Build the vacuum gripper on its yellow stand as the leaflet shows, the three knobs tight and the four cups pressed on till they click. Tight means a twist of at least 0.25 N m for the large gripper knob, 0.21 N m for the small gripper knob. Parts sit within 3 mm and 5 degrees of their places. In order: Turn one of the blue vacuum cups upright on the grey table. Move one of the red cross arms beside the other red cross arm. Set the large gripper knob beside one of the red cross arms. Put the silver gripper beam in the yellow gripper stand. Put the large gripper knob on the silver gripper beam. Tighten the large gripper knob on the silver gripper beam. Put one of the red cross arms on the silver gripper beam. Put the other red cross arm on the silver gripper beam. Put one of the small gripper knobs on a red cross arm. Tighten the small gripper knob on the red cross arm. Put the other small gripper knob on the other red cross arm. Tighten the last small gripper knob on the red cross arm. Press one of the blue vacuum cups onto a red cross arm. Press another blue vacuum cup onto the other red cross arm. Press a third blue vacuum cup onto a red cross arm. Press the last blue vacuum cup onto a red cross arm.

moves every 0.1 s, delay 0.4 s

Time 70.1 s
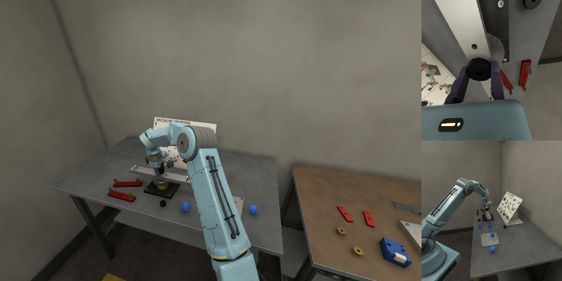C530 R430641406499600500464500407040e486565352

R498501508500555499500e485506498
R500501509500557499500e486506498
R502501508500556498500e488505498
R503501508500557498500
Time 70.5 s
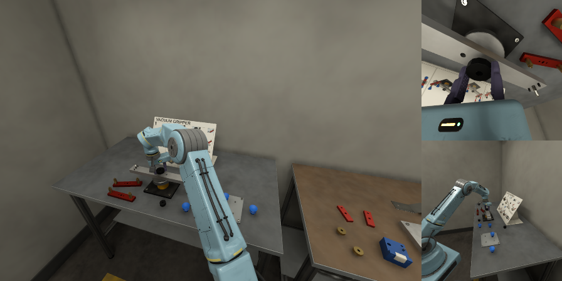C530 R428641409499600500407499463040e480566351

R505501507500556499500
R507501505500556499500
R507501504499555498500
R508501502499555499500
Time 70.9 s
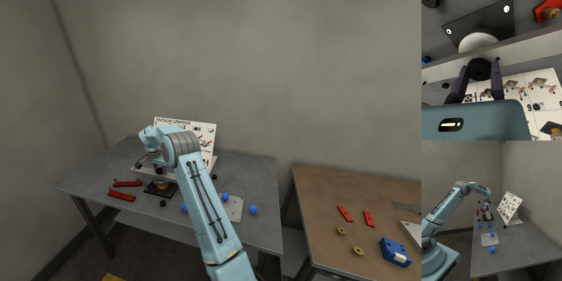C530 R428641413499600501411499546040e475568350

R509501500500556499500
R509501498500557499500
R508501496499555499500
R507501495500551499500e493497492
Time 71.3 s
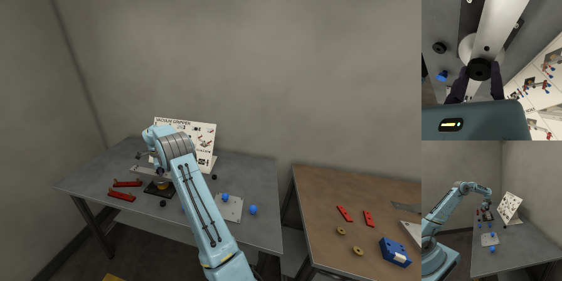C530 R431642416499600501476499597040e470569348

R504501496500535499500
R501501498499515499500
hold
hold
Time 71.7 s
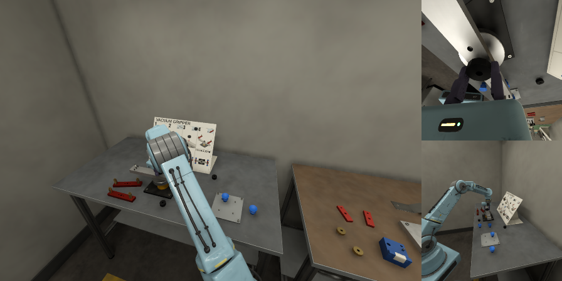C530 R435642415499600501556500583040e467567344

R499501500500500500516
hold
hold
hold
